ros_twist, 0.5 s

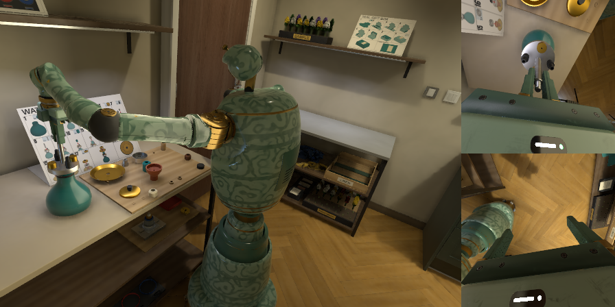R 192 -569 175, 0 0 -100, 0 -100 0, 110. L 523 511 282, 0 0 -100, -100 -1 0, 16. Base. Camera -384 918 716, 44 -78 -44, -83 -54 13

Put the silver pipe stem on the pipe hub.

right_twist: {linear: {x: 0.000, y: 0.000, z: 0.000}, angular: {x: 0.00, y: 0.00, z: 0.00}}
right_gripper: {position: 0.110}
left_twist: {linear: {x: 0.002, y: -0.001, z: 0.000}, angular: {x: 0.03, y: 0.01, z: -1.91}}
left_gripper: {position: 0.000}
cmd_vel: {linear: {x: 0.000, y: 0.000}, angular: {z: 0.000}}
